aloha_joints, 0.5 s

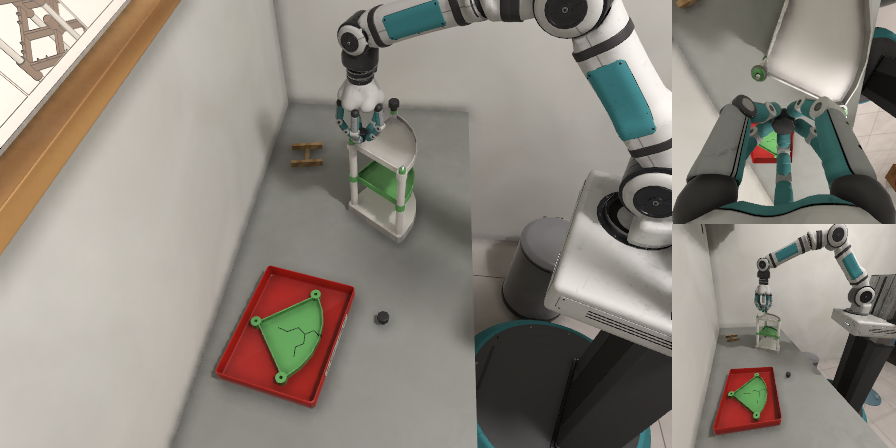R joints 4 34 85 0 62 -140, 662 -39 333, -1 1 -100, -72 69 1, 24, tips 0 -20 146, 19 -6 146, 12 16 146, -12 16 146, -19 -7 146. Torso joints 706. Base. Camera 233 787 1110, 34 -54 -77, -88 -48 -5
[0.069, 0.593, 1.475, 0.006, 1.083, -2.448, 0.15, 0.000, -0.020, 0.146, 0.019, -0.006, 0.146, 0.012, 0.016, 0.146, -0.012, 0.016, 0.146, -0.019, -0.007, 0.146, 0.706, 0.000, 0.000, 0.000]

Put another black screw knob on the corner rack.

[0.110, 0.719, 1.266, -0.004, 1.158, -2.692, 0.06, 0.000, -0.011, 0.141, 0.007, -0.002, 0.139, 0.004, 0.006, 0.140, -0.004, 0.006, 0.140, -0.008, -0.003, 0.140, 0.706, 0.000, 0.000, 0.000]
